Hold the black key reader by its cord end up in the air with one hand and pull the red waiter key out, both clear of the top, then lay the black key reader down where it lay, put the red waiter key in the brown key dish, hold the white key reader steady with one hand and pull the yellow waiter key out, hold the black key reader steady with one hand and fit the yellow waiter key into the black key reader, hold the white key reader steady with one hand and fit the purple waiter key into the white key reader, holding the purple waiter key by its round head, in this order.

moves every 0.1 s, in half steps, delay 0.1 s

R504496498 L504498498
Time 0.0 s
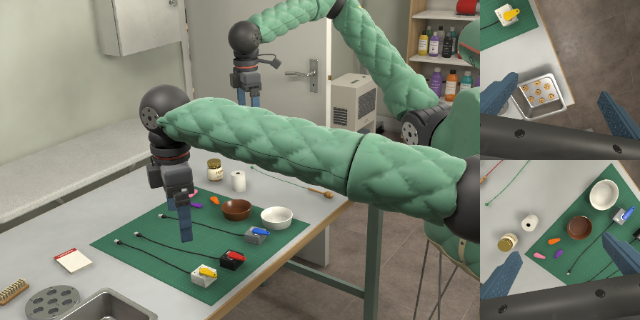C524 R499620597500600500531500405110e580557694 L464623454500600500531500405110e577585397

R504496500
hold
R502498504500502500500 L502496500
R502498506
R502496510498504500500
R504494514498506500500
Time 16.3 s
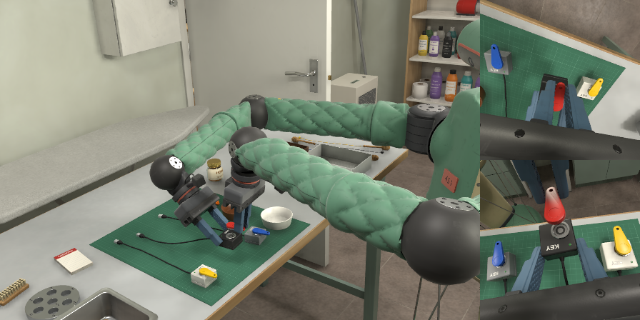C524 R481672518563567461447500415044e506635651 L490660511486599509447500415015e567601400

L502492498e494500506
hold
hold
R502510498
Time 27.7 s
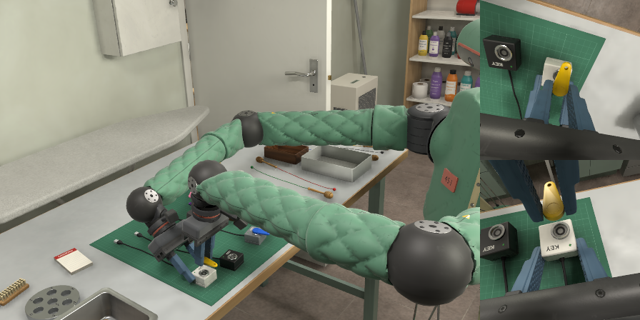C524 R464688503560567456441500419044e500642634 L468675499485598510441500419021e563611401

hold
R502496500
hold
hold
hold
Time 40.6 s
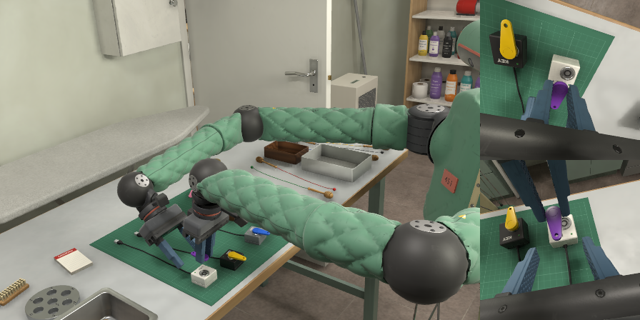C524 R460679507560567457441501419060e500638635 L468675500486598510441500419021e562611402

hold
R502498498
hold
hold
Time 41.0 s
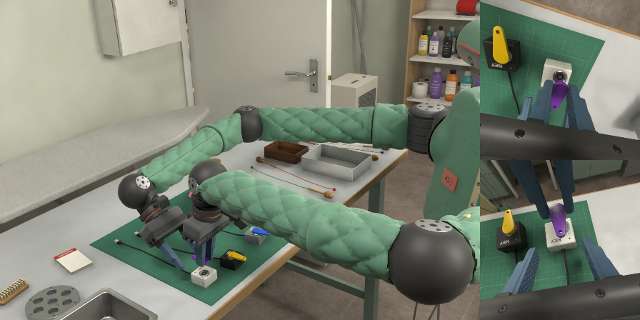C524 R460680506560567457441501419060e500638634 L468675499486599510442500419021e563611401

R504496500 L504496498
L504496500
hold
hold
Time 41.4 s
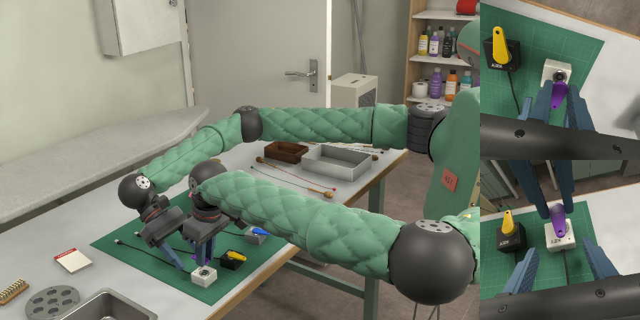C524 R460680507560567457441500419060e500638635 L468675499486599510442500419021e563611401

hold
R506506496 L502500500
R510514492 L502504500
R516526488 L500510502
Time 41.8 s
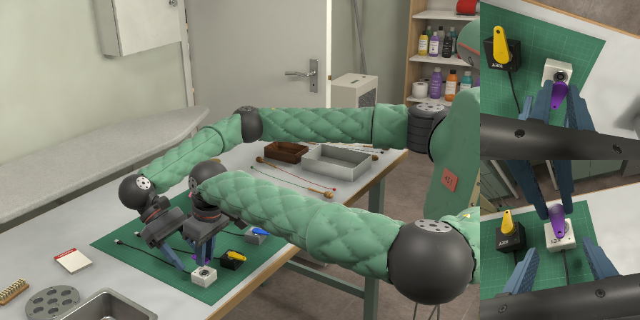C524 R461681506560567457441500419060e500639634 L468675499486599510442500419021e562611401

R520530486 L498514502
R520526488 L498516502498500500500
R514514492 L500514500
R510504494 L502510500
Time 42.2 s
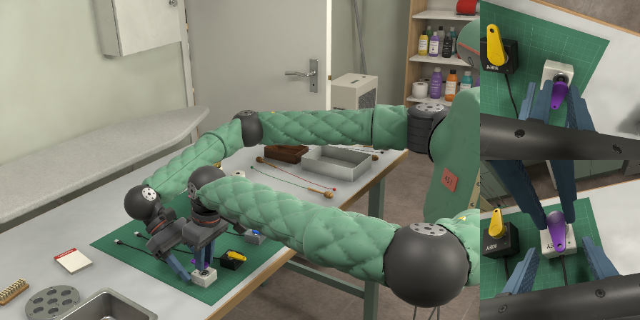C524 R464687504560567457441501419060e500642634 L467679500486599509442499419021e562612402

R508500496e498506486 L502506498
Re496500484
hold
hold
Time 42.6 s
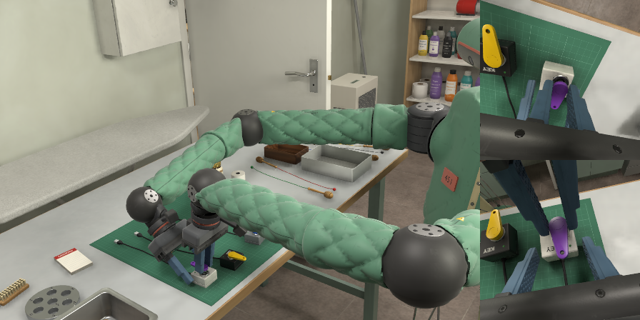C524 R465688503560567457441500419060e500641634 L467681500486599509442499419021e561614402

R500496500498500500470 L502494500
R502498500
hold
hold
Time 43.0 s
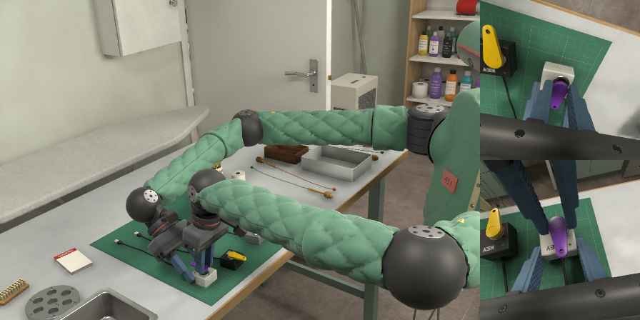C524 R464688503560567456441500419044e500641634 L467680500486599509442499419021e561614403

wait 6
L502500498500500498500
L502504498
L502506498
L502506498
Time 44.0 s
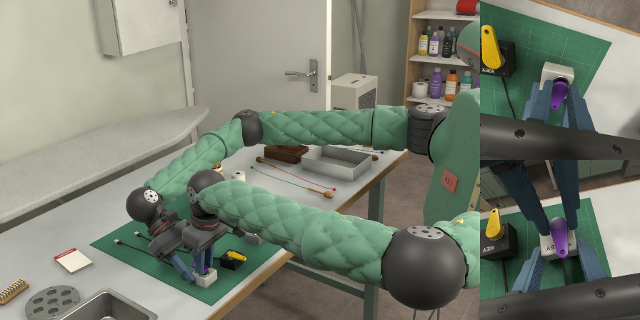C524 R464688503560567456441500419044e500641634 L467681500487599509442500419021e561614403

L502506498
L502506500
L502510500
L502512500
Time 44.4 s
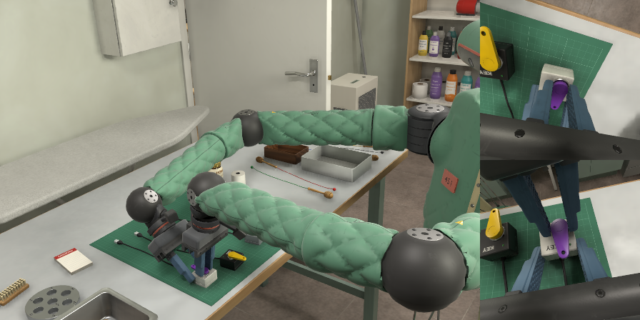C524 R464688503560567456441500419044e500642634 L467682499487599509442499419021e561615403

hold
hold
L502502500
L502496500e492504508
hold
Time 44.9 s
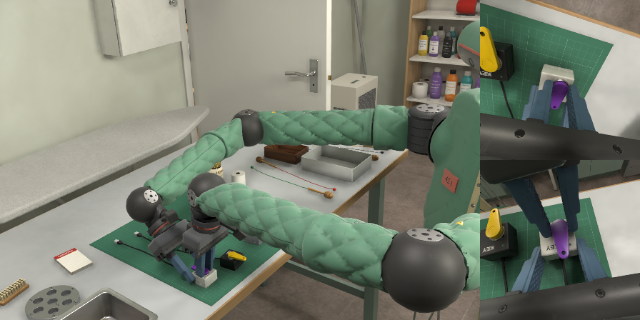C524 R464688503560567456441500419044e500641634 L467682499487599509442499419021e561615403

hold
hold
hold
R504496498502500500516 L502498500500500500511
hold
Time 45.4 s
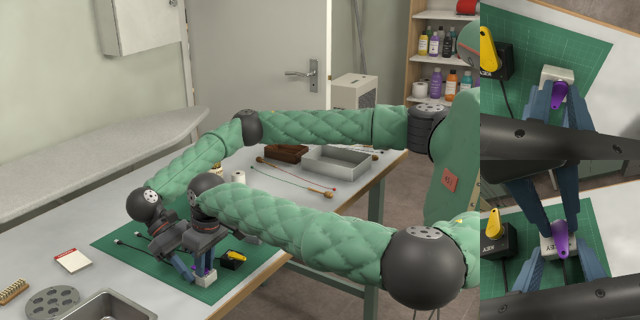C524 R464688503560567456441500419044e500641634 L467682499487599509442499419021e561614403

hold
L502498498
hold
hold
hold
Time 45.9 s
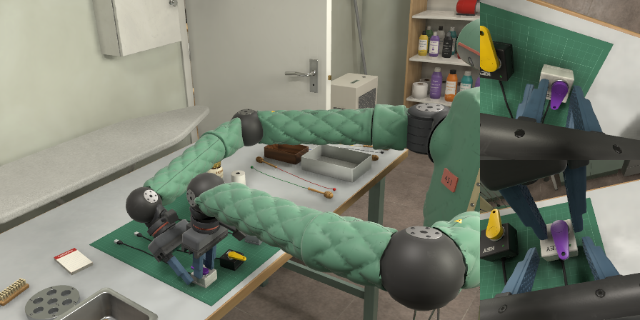C524 R464687503560567457441500419060e500641634 L467683499487599509442499419032e561614403

hold
hold
R502498502
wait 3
R496486502 L504486498
R488470508 L506470496
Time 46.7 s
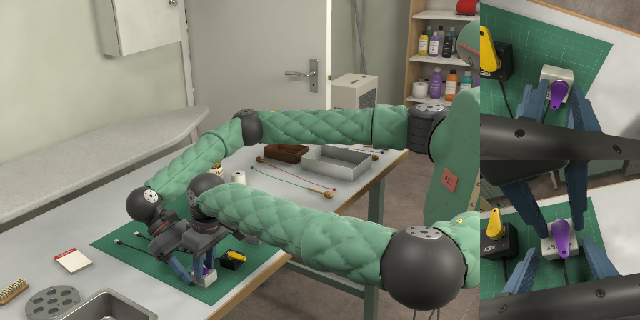C524 R464688504560567457441501419060e500641634 L467683499487599509442499419032e561614403

R476448518 L514446492
R466430527 L522428488
R459418531 L530418481
R461420529 L532422479e520472486
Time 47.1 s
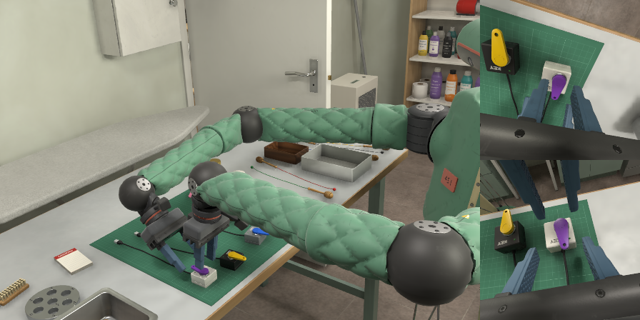C524 R458676508560567456441500419060e500636635 L470671498487599509442499419032e565608400

R470440523 L524440484e514482490
R482458514 L516462490e504492498
R492482506 L508482494
R498492500
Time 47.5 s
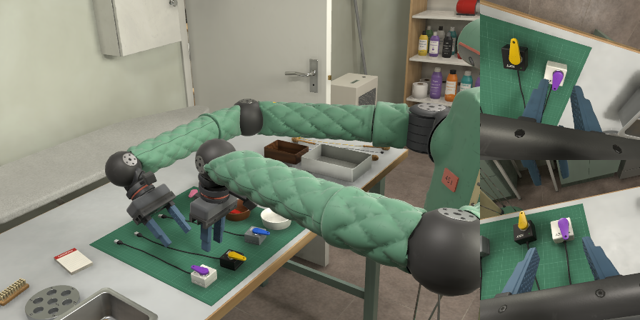C524 R452666513560567457441500419060e500632635 L474661495487599509442499419032e568603397

hold
hold
hold
hold
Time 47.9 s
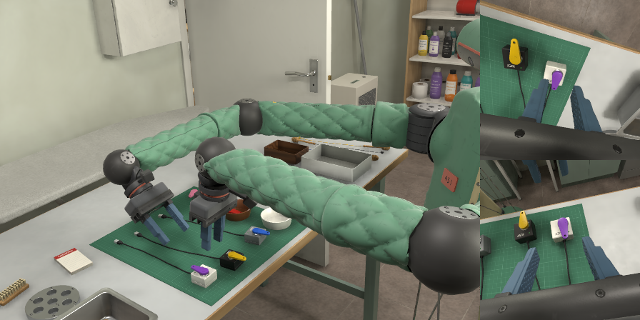C524 R452665513560567457441501419060e500632634 L474660494487599509442499419032e568603397

hold
hold
hold
hold
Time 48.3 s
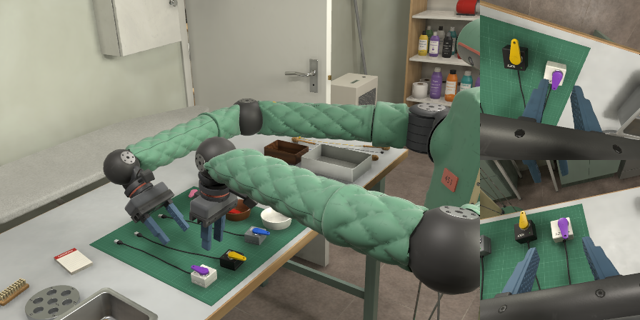C524 R452665513560567457441500419060e500632634 L474660494487599508442499419032e568603397

hold
hold
hold
hold
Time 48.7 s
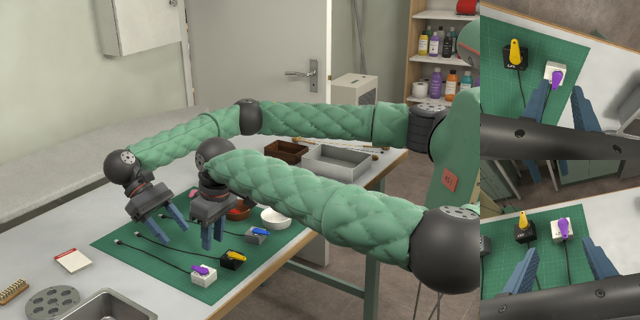C524 R452665513560567457441500419060e500632634 L474660494487599509442499419032e568603397

hold
hold
hold
hold
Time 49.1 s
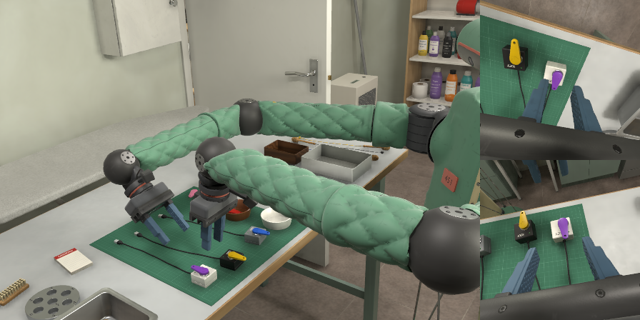C524 R452665513560567457441500419060e500632634 L474660494487599509442499419032e568603397

done
